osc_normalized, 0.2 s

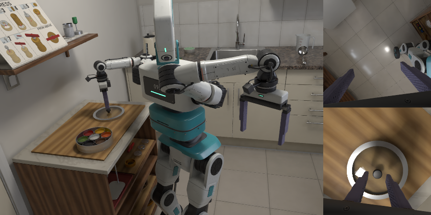R 110 -555 81, 0 0 -100, -52 -86 0, 48. L 138 507 288, 0 0 -100, 0 -100 0, 128. Base. Camera 909 885 811, -59 -68 -44, -72 69 -9

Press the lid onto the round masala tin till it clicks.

[-0.002, 0.000, -0.041, 0.000, 0.000, 0.000, 0.25, 0.000, 0.000, 0.000, 0.000, 0.000, 0.000, -1.00, 0.000, 0.000, 0.000]
